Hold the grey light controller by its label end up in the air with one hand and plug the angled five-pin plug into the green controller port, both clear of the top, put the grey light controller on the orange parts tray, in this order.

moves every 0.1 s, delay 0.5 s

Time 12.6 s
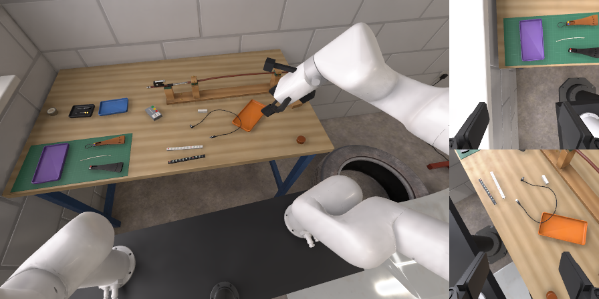C558 R538614358446582518537503593089e602566245 L332605290491592538599504512089e436555226

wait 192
R489503500506494500460 L511504507500496498460
R477506499512488500460 L523508516499491496460
R464511497519481499460 L536512525498486494460
R456511498525477498500 L543514530498482493470
R453513497528475498500 L547516532498481492500
R455511498527477498500 L548516532498481492500
R470508497519485499460 L548516532498481492500
R487503499508494500465 L547516533498481493500e516509502
L548517533498481493500e514507504
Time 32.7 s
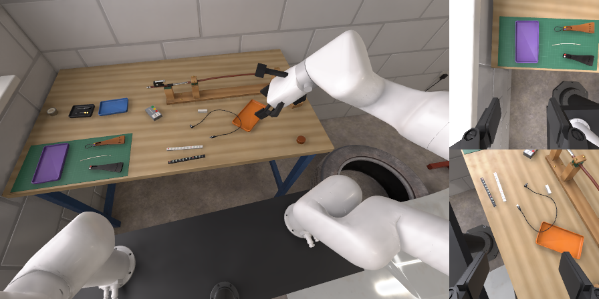C558 R530616358444580522522489597089e605566247 L340608295492593536597500523052e441557225

L548516533498480493500e512506504
R500500499 L548516531498480493500
L548516533498481494500
L547516533498481494500
L548516533498480494500
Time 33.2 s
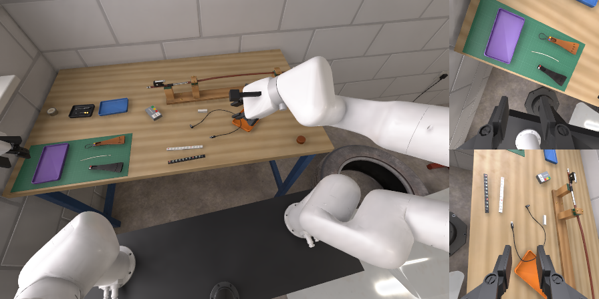C558 R514620357439573530492456589027e611565256 L364616311493595529583489554042e450562224

L548515533498480494500e503498514
L547516532497480494500e503497518
L547516533497480495500
L548516533498480495500
L548515533498480496500
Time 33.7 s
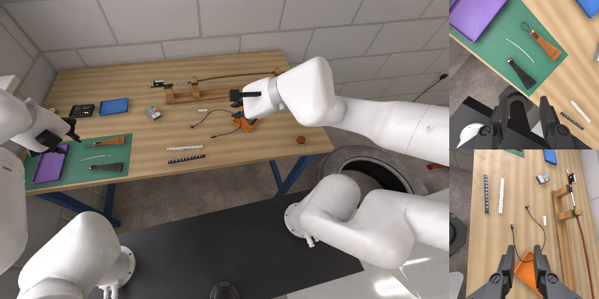C558 R513620357438573530492456589026e611565256 L388625328494597523558485580042e454563227

L548515533498480496500e501497526
L548515533498480496500e503499529
L547516533497480496500e505502532
L547516533497480497500
L548515533497480497500
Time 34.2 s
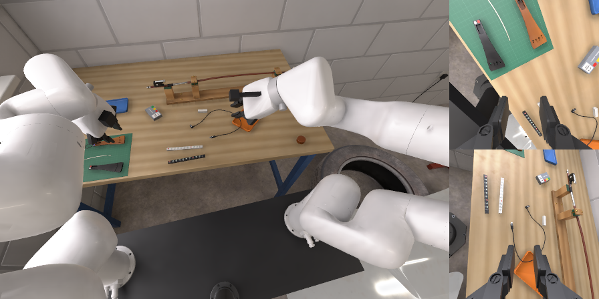C558 R513620357438573530492456589026e611565256 L412633344496599516526486596042e455561236

L548515533498479497500
L547515534498479498500
L548516533497480498500
L546517532497480498500
L542519531497481498500
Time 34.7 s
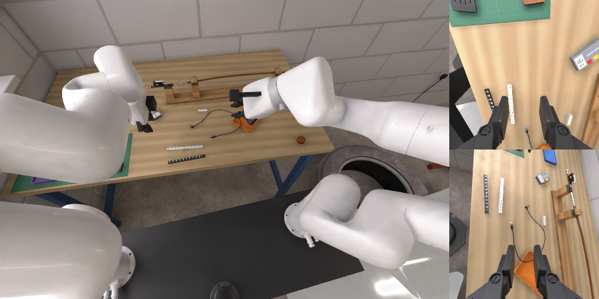C558 R513620357438573530492456589026e612565256 L437641361498600509490491599042e456562251

L537520526498484499500
L524520518499489499500
L512518510500494499500
L503512504
hold
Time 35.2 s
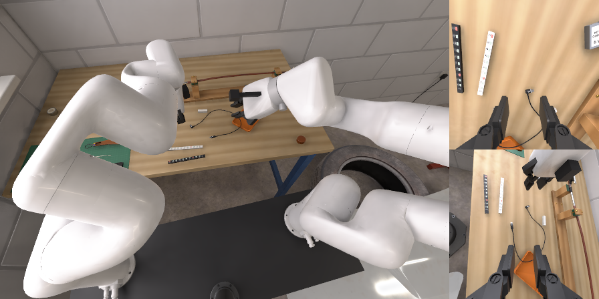C558 R513620357438573530492456589026e611565256 L461648377499600503455497589042e464572269

hold
L499500500500500500500
hold
hold
hold
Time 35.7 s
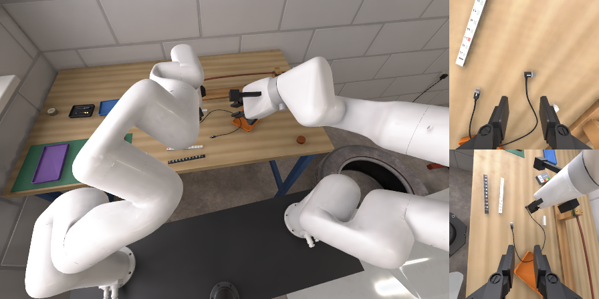C558 R513620357438573530492456589026e611565256 L472657384500600500440500580042e468582279

hold
hold
hold
hold
hold
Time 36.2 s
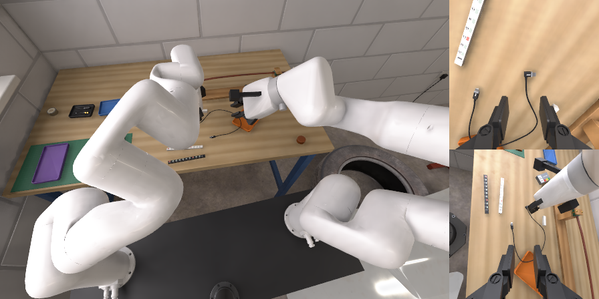C558 R513620357438573530492456590026e612565256 L472657385500600500441500580042e468582279

hold
hold
hold
hold
hold
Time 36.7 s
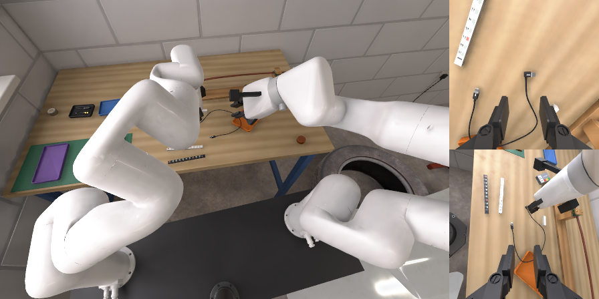C558 R513620357438573530492456590026e612565256 L472658385500600500441500580042e468582279

hold
L498505501500500500478
L496511501
L493519501
L494521502500501500500
L496520501
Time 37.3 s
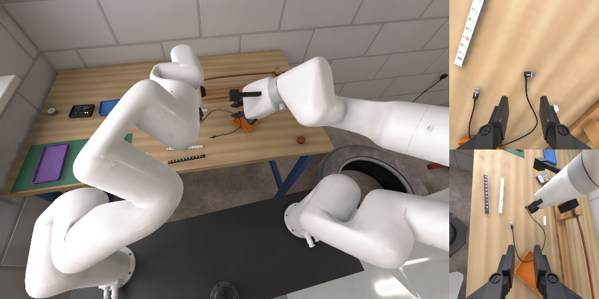C558 R513620357438573530492456590026e612565256 L472657385500600500441500580042e468582279

L497516501
L498511500
L499509500
L501505500
hold
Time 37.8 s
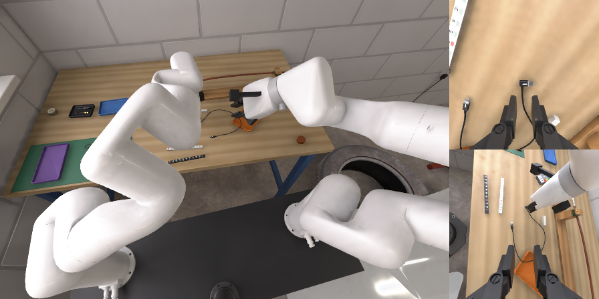C558 R513620357438573530492456590026e612565256 L470665385500600500441500581020e468584280

hold
hold
hold
L500500500500500500480
hold
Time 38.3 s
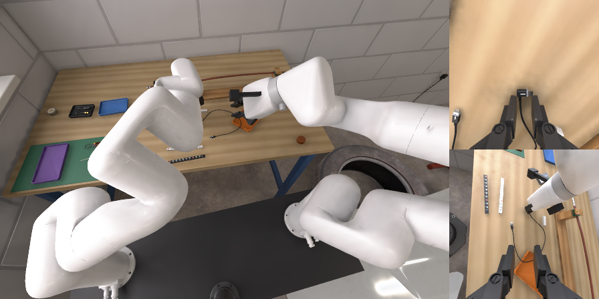C558 R513620357438573530492456590026e612565256 L469669385500600500441500581020e469586281

hold
hold
hold
L501494500
L501486499
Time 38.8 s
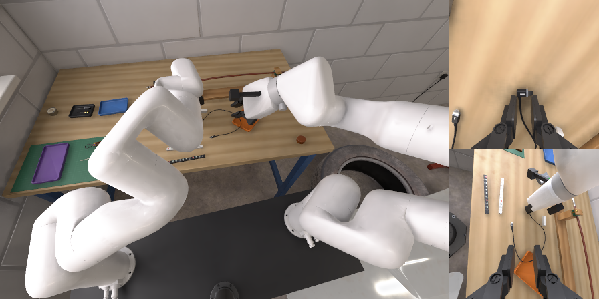C558 R513620357438573530492456590026e612565256 L469669385500600500441500581013e469586281

R494502500504497499500 L502476499500499498500
R485504499509493499500 L501472496498497496500
R474508498516488497500 L501472494495494493500
R465509499522484496500 L503473490492492490500
R458512498526481495500 L503476488490490487500
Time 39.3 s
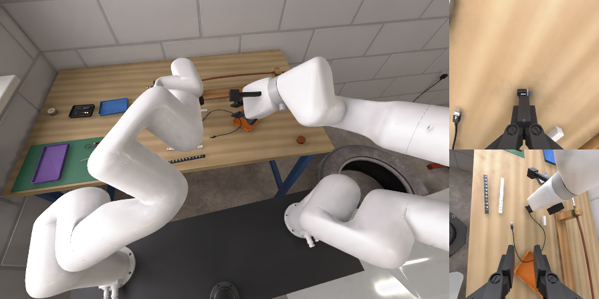C558 R513620357438573530492456590026e612565256 L469668385500600500441500581000e469586281

R457512498527481495500 L503477488489489486500
R457512498527482494500 L504477487487489486500
R458512500525485494500 L504477487487490486500
R463514503519489496500 L503477487487490487500
R468516507512493498500 L503477487486490487500
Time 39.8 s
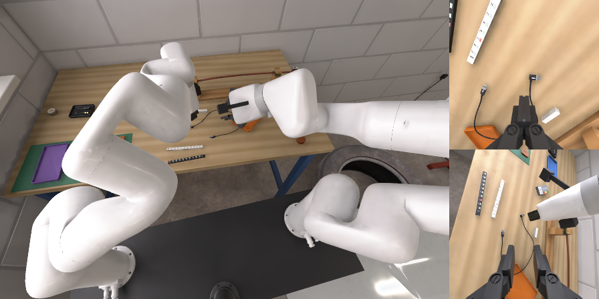C558 R502623357436568535474437573026e611561264 L471655382511599493435513575000e465580280

R477515510506496499500 L503479488487492488500
R483511509 L503483490489494490500
R491507506501500501500 L502488494492496494500
R496504503 L501495497496498497500
hold
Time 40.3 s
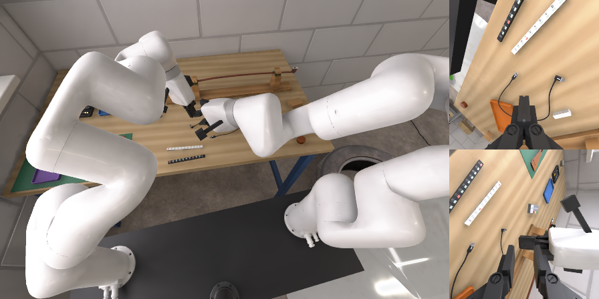C558 R482630357431559543452419535026e594551286 L472643376536591478429542556000e456574284

hold
hold
hold
hold
hold
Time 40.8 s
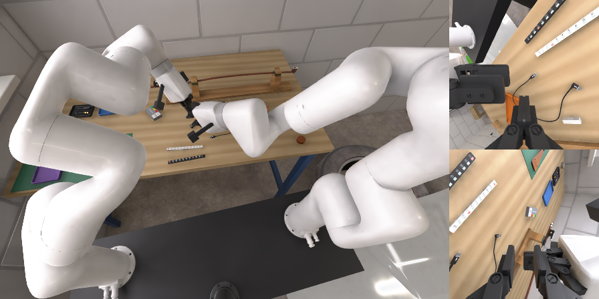C558 R476634361431557543451418530026e581549294 L473637372548582470431557544000e451572287

hold
hold
hold
hold
hold
hold
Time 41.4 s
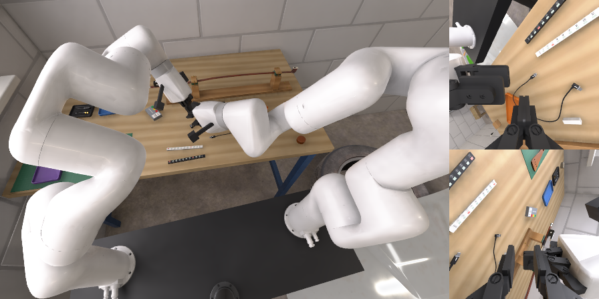C558 R476634361431557544451418531026e581549294 L473637372549582470431557544000e451572287

hold
hold
hold
hold
hold
hold
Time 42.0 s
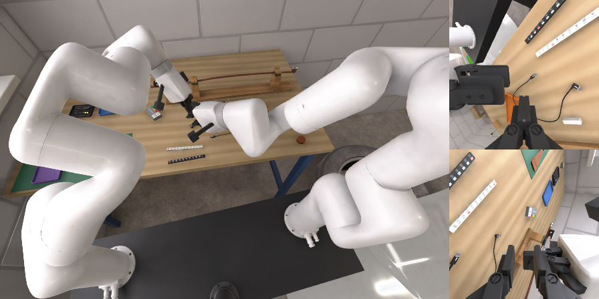C558 R476634361431557544451418531026e581549294 L473637372549582470431557544000e451572287

hold
hold
hold
hold
hold
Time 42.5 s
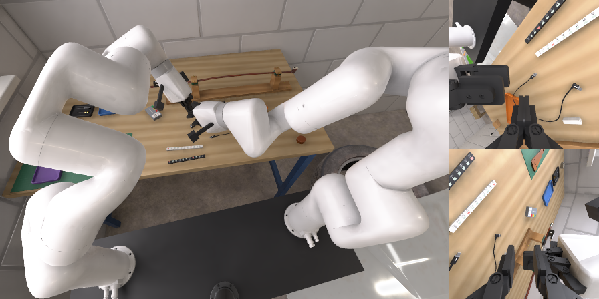C558 R476634361431557544451418531026e581549294 L473637372549582470431557544000e451572287

hold
hold
hold
hold
hold
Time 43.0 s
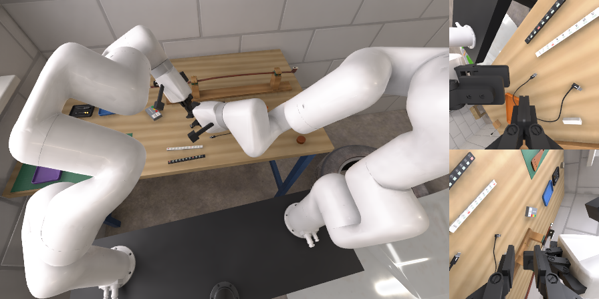C558 R476634361431557544451418531026e581549294 L473637372549582470431557544000e451572287

hold
hold
hold
hold
hold
hold
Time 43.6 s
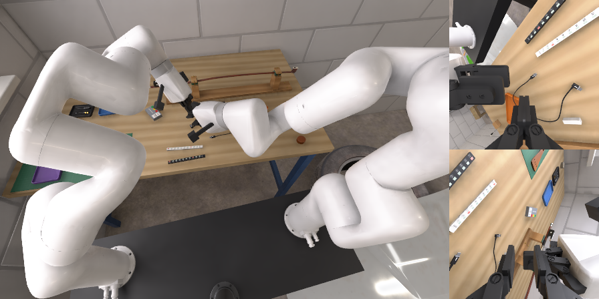C558 R476634361431557544451418531026e581549294 L473637372549582470431557544000e451572287

hold
hold
hold
hold
hold
hold
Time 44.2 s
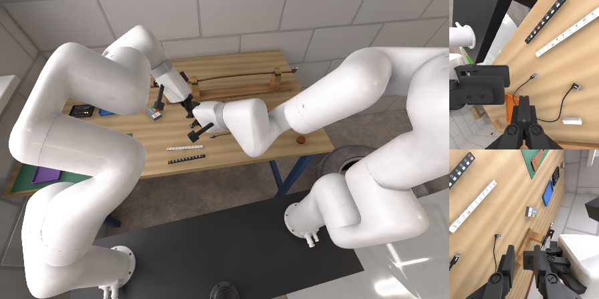C558 R476634361431557544451418531026e581549294 L473637372549582470431557544000e451572287

hold
hold
hold
hold
hold
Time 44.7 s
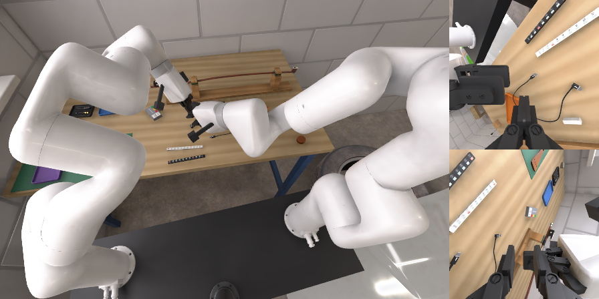C558 R476634361431557544451418531026e581549294 L473637372549582470431557544000e451572287

hold
hold
hold
hold
hold
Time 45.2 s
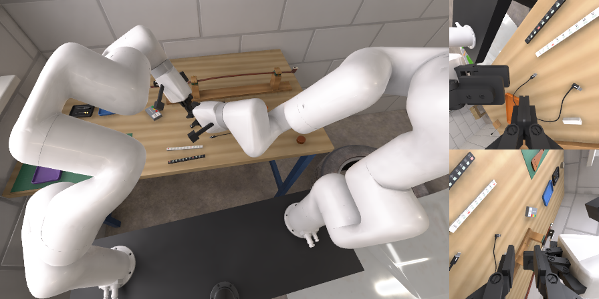C558 R476634361431557544451418531026e581549294 L473637372549582470431557544000e451572287

hold
hold
hold
hold
hold
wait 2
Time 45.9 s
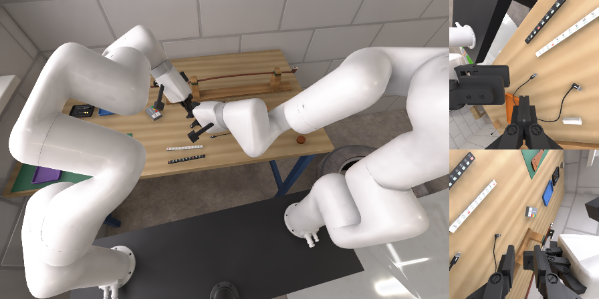C558 R476634361431557544451418531026e581549294 L473637372549582470431557544000e451572287

hold
hold
hold
hold
hold
hold
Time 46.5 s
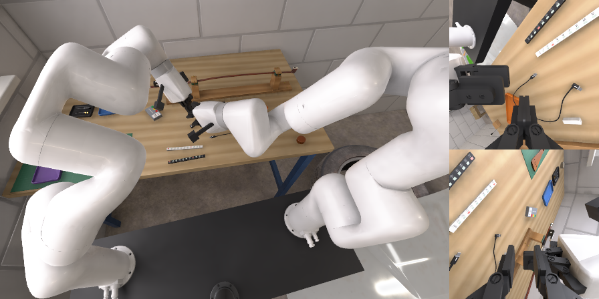C558 R476634361431557544451418531026e581549294 L473637372549582470431557544000e451572287

hold
hold
hold
hold
hold
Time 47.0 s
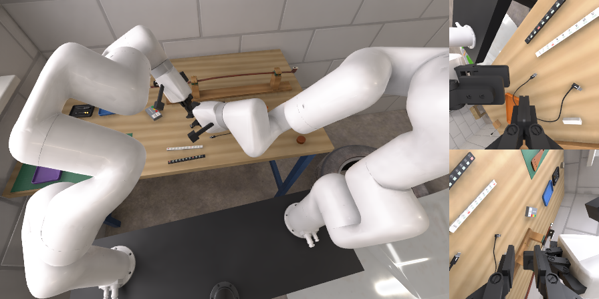C558 R476634361431557544451418531026e581549294 L473637372549582470431557544000e451572287

hold
hold
hold
hold
hold
hold
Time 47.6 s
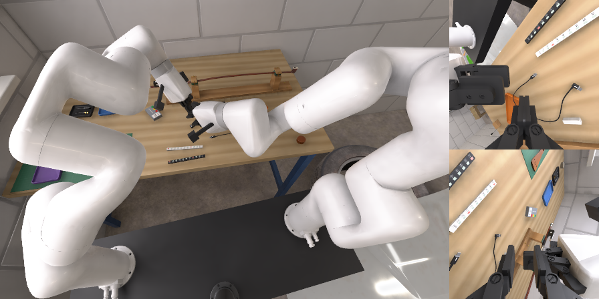C558 R476634361431557544451418531026e581549294 L473637372549582470431557544000e451572287

hold
hold
hold
hold
hold
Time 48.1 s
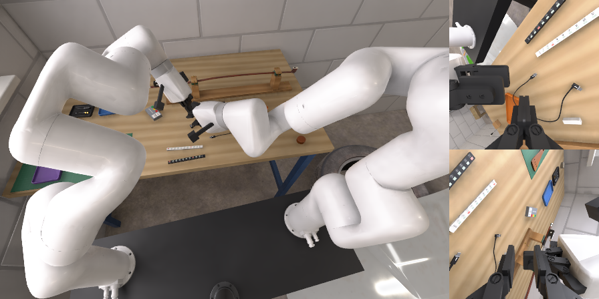C558 R476634361431557544451418531026e581549294 L473637372549582470431557544000e451572287

hold
hold
hold
hold
hold
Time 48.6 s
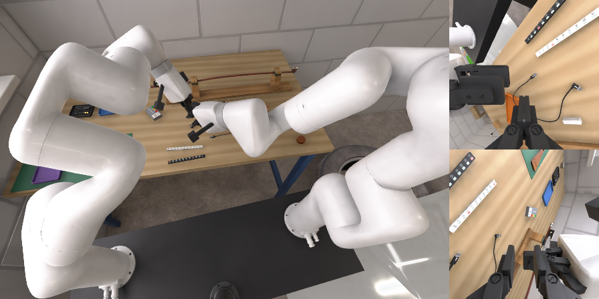C558 R476634361431557544451418531026e581549294 L473637372549582470431557544000e451572287

hold
hold
hold
hold
hold
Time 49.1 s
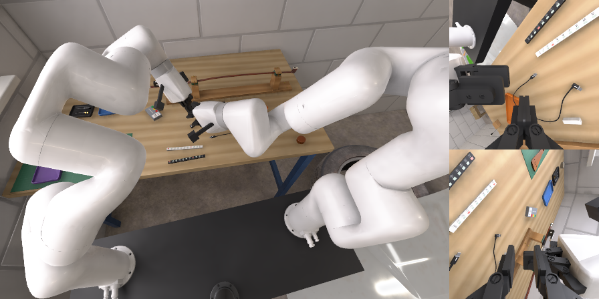C558 R476634361431557544451418531026e581549294 L473637372549582470431557544000e451572287

hold
hold
hold
hold
hold
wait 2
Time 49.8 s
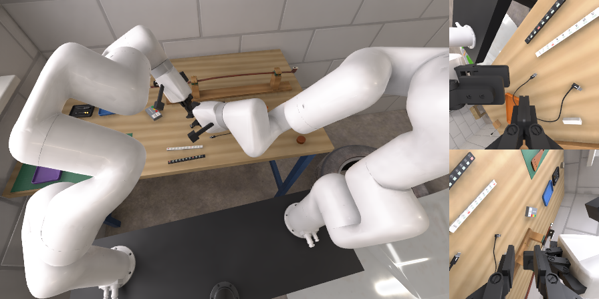C558 R476634361431557544451418531026e581549294 L473637372549582470431557544000e451572287

hold
hold
hold
hold
hold
hold
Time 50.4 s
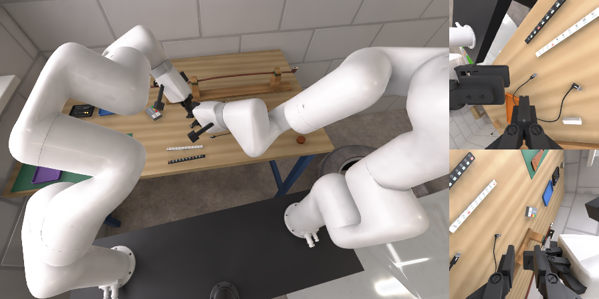C558 R476634361431557544451418531026e581549294 L473637372549582470431557544000e451572287

hold
hold
hold
hold
hold
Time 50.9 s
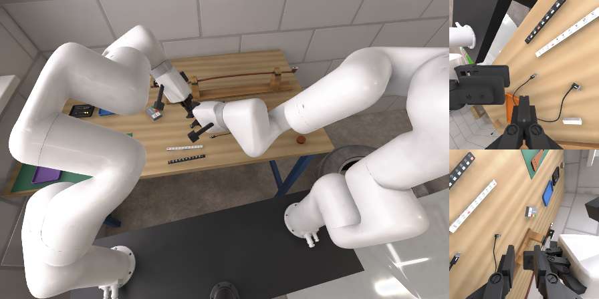C558 R476634361431557544451418531026e581549294 L473637372549582470431557544000e451572287

hold
hold
hold
hold
hold
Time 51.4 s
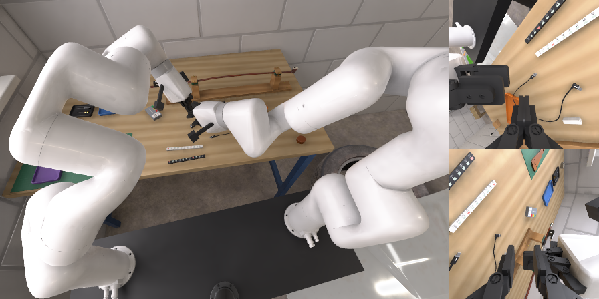C558 R476634361431557544451418531026e581549294 L473637372549582470431557544000e451572287

hold
hold
hold
hold
hold
hold
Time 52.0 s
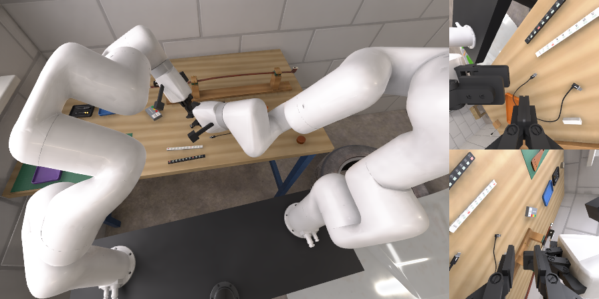C558 R476634361431557544451418531026e581549294 L473637372549582470431557544000e451572287

hold
hold
hold
hold
hold
hold
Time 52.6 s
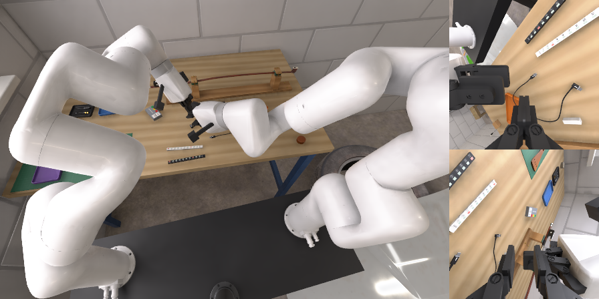C558 R476634361431557544451418531026e581549294 L473637372549582470431557544000e451572287

hold
hold
hold
hold
R508493495 L500504503503502502500
